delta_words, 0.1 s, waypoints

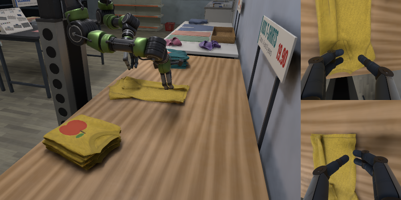R 93 405 958, 27 95 18, -16 23 -96, 9, tips 0 -13 142, 12 13 145, -12 14 144. L -98 371 1134, 14 97 -21, -38 -14 -91, 34, tips 0 26 145, 12 -25 146, -12 -25 147. Base. Camera 504, 0 45 89, 100 0 0

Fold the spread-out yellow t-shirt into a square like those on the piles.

R right 17 down 19 away 2 cw 3 tipleft 3 open 14t500492503i500507502m500506502 L left 34 down 26 near 48 tipaway 2 ccw 1 tipleft 3 close 1t500501500i500500500m500500500 B500500500
